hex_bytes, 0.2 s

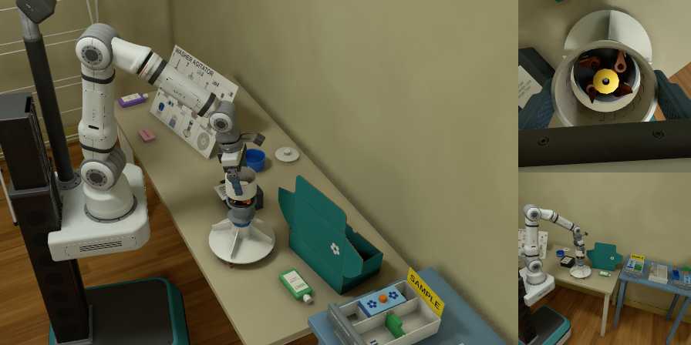R -40 1136 1383, 21 98 -3, -15 1 -99, 91. Base. Camera 1409, 1 62 78, 100 -1 0

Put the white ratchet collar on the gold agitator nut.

7FD80680A800800800438800800800
